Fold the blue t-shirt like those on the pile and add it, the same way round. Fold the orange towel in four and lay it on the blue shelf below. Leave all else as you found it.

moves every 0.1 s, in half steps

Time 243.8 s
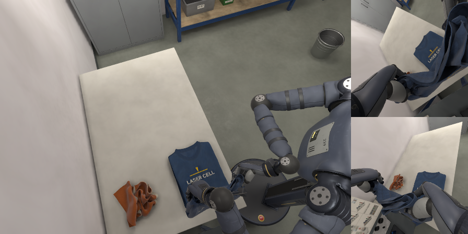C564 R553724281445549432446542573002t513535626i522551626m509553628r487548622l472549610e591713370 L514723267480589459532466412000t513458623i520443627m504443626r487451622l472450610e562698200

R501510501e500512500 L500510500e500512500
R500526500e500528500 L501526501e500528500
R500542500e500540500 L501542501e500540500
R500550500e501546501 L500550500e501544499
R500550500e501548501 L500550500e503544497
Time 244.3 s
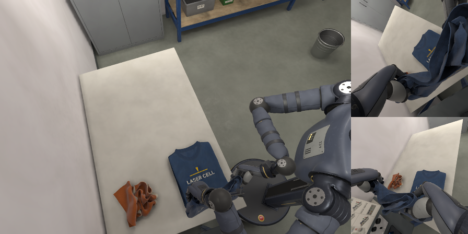C564 R553733281445549432446542573002t513535626i522551626m509553628r487548622l472549610e591721370 L514732267481589458532466412000t513458623i520443627m504443626r487451622l472450610e562706200

R500546500e501546501 L500544500e501544499
R501538501e500542500 L501538501e499542501
R501526501e496534498 L501526501e496540504
hold
L500500500
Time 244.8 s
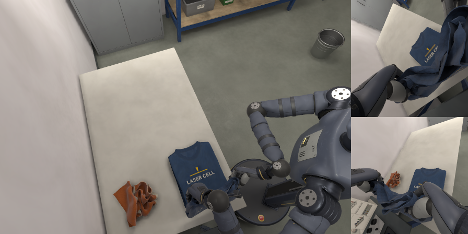C564 R552741281445549432446542573002t513535626i522551626m509553628r487548622l472549610e591731370 L514740267480589459532466412000t513458623i520443627m504443626r487451622l472450610e561716200

hold
hold
hold
R504504502e506510500 L504504502
R508508503e510520499 L508510503
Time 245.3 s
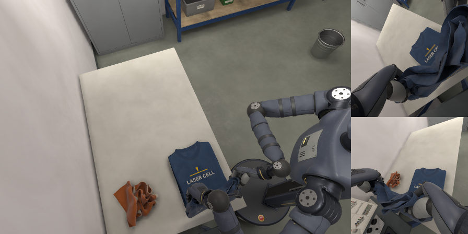C564 R553742281445549432446542573002t513535626i522551626m509553628r487548622l472549610e591731370 L514740267480589459532466412000t513458623i520443627m504443626r487451622l472450610e562716200

R513510505499500499500e514526500 L511510503
R514508506e516526499 L513510505
R513510505e516524499 L511512506
R511512506e516524499 L511514506
R510514504499502499500e516524499 L510514504497502500500
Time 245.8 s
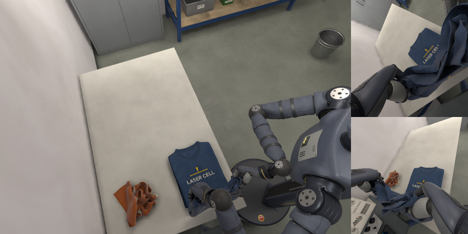C564 R556744282446549432446543573002t513535626i522551626m509553628r487548622l472549610e595738370 L517744268480589459532466412000t513458623i520443627m504443626r487451622l472450610e563716199

R508514503e516524496 L508516503
R506514503499502499500e517524498 L506516503
R504516504e518524499 L501516504499500499500
R500516508499502499500e518524502 L498518510496500498500
R495518515499502499500e518524508 L495520515
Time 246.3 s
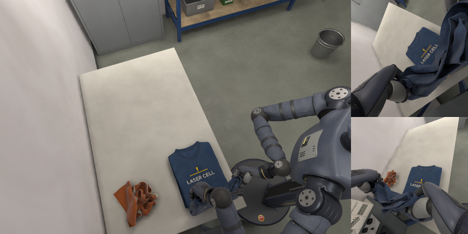C564 R557749283445549432449544574002t513535626i522551626m509553628r487548622l472549610e600745369 L518749269481588456531463412000t513458623i520443627m504443626r487451622l472450610e563719200

R491520522497504497500e517518517 L491520522496500498500
R491520528497504497500 L491518528496500498500
R491520528499504496500 L491518531494500500500
R491520528499504496500 L489520532494500500500
R489520529497506494500 L488518531493500498500
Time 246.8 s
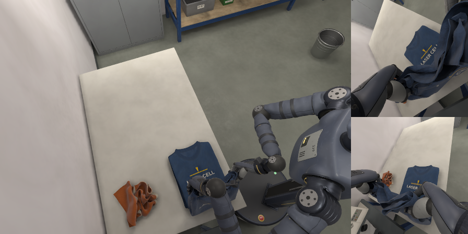C564 R554754290444550434453547575002t513535626i522551626m509553628r487548622l472549610e604748375 L515754277482586453530459414000t513458623i520443627m504443626r487451622l472450610e557727210

R489518532496506496500 L488518531494500497500
R486518535496504496500 L488518534496500498500
R486518535496504493500 L488518536493500498500
R488516536496504493500 L488518539493500498500
R486518538496504493500e532524516 L485518539493500498500
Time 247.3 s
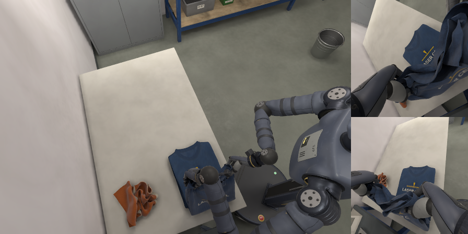C564 R551759300444551434459552575002t513535626i522551626m509553628r487548622l472549610e609751383 L512759286484584448529453417000t513458623i520443627m504443626r487451622l472450610e551733222

R486518538494506494500e541534508 L485518539493500498500
R486520538494506494500e539530507 L486518538493500498500
R486520538494504494500e531518515 L486520538493500498500
R488520536496504493500 L486522538493500498500
R488522536493504493500 L488524536493500498500
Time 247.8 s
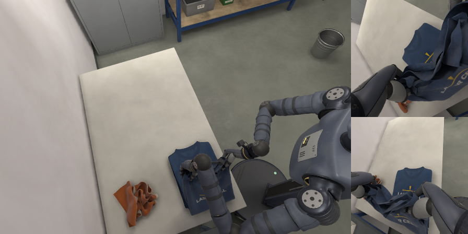C564 R547765310444551435466558574002t512535626i522551626m509553628r487548622l472549610e618757386 L507765296486580442528447420000t513458623i520443627m504443626r487451622l472450610e547736235

R488524534493504493500 L488524534493500498500
R488526534493502493500 L488526534493500498500
R488526534494502494500 L488526534494500500500
R486528532494502494500 L488528534493502498500
R488528531493502493500 L489528532493502498500
